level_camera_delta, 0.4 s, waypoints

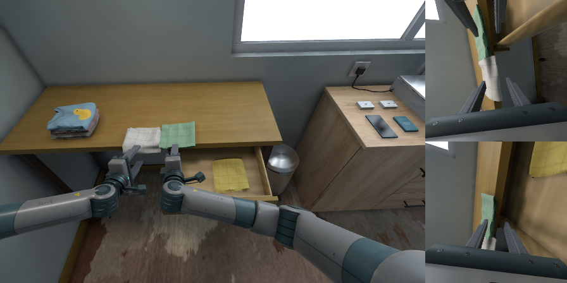R -143 647 502, -13 40 91, 2 92 -40, 47. L -291 648 491, 4 41 91, 2 91 -41, 59. Base. Head -3 49. Camera 1488, 0 75 66, 100 0 0

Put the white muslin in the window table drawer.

R502500501 L502499500 B500500500
